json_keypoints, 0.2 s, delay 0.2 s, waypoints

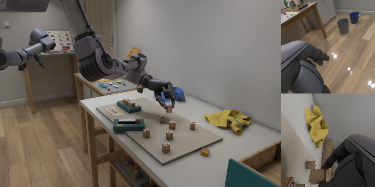R 304 -528 97, -52 -59 -62, 62 -76 20, 9, tips 13 27 124, 21 57 126, 5 44 63, -12 41 57, -27 39 52. L 319 349 175, 29 9 -95, 44 -90 5, 96, tips 15 12 123, 26 -105 124, 5 -106 125, -16 -106 122, -40 -102 103. Base. Camera -553 -830 458, 84 44 -32, 46 -89 0
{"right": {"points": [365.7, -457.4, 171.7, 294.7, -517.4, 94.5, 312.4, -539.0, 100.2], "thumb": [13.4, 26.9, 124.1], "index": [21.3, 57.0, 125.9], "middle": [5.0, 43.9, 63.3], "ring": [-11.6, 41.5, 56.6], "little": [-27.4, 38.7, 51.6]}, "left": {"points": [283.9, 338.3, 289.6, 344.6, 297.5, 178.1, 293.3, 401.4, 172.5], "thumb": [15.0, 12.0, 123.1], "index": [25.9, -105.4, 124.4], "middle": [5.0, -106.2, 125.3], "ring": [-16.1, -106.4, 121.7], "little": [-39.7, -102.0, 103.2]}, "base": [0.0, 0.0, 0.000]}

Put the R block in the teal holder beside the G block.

{"right": {"points": [334.5, -425.2, 168.7, 275.2, -499.2, 94.5, 290.0, -512.1, 98.1], "thumb": [19.3, 47.9, 118.1], "index": [19.8, 37.8, 117.0], "middle": [5.0, 44.9, 62.6], "ring": [-11.6, 41.9, 56.1], "little": [-27.4, 39.7, 50.9]}, "left": {"points": [283.7, 338.2, 289.5, 344.4, 297.4, 178.1, 293.2, 401.3, 172.5]}, "base": [0.0, -0.3, 0.000]}
